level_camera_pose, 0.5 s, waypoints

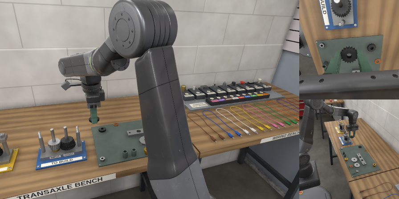R -196 432 675, 0 100 0, -35 0 94, 36. Base. Camera 564, 3 45 89, 100 -6 0
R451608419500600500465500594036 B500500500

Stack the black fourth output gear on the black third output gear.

R427606406500600500465500594026
